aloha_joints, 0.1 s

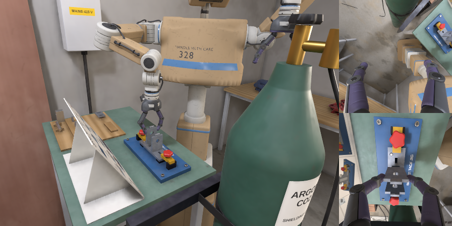R joints 90 21 -113 113 -69 -9 45, 311 -176 126, 0 0 -100, -71 70 -1, 47, tips 0 -31 145, 0 33 146. L joints -17 146 49 119 -70 52 -107, 295 286 454, 0 0 -100, 0 -100 0, 126, tips 0 75 146, 0 -74 147. Torso joints 663. Base. Camera 1123 41 560, -91 -15 -39, -18 98 4
[-0.300, 2.549, 0.850, 2.080, -1.222, 0.911, -1.872, 1.00, 0.000, 0.075, 0.146, 0.000, -0.074, 0.147, 1.579, 0.365, -1.972, 1.978, -1.203, -0.155, 0.793, 0.37, 0.000, -0.031, 0.145, 0.000, 0.033, 0.146, 0.663, 0.000, 0.000, 0.000]

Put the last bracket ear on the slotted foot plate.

[-0.300, 2.549, 0.850, 2.081, -1.222, 0.911, -1.872, 1.00, 0.000, 0.075, 0.146, 0.000, -0.074, 0.147, 1.581, 0.370, -1.971, 1.981, -1.203, -0.154, 0.791, 0.25, 0.000, 0.000, 0.133, 0.000, -0.012, 0.126, 0.663, 0.000, 0.000, 0.000]
